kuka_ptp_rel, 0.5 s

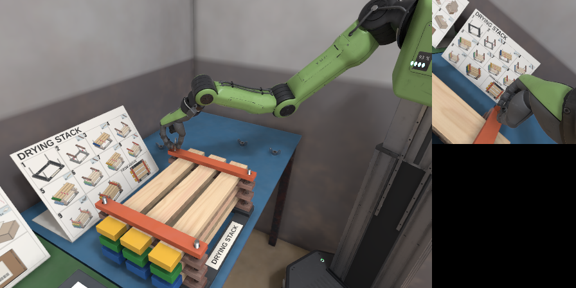R joints 28 28 79 -82 41, 588 -436 178, -2 -1 -100, 65 -76 -1, 14, tips 14 31 124, 24 58 125, 6 62 125, -10 43 56. Torso joints 819. Base. Camera 845 276 609, -44 -75 -50, -87 50 3

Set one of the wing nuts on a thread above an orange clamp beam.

PTP_REL {A1 -0.27, A2 0.04, A3 -0.11, A4 0.43, A5 -0.08}
GRIP(21.2)
SET_thumb({thumb_x -0.9, thumb_y -13.9, thumb_z 2.7})
SET_index({index_x 1.1, index_y 7.6, index_z 1.4})
SET_middle({middle_x 0.2, middle_y 10.0, middle_z 2.6})
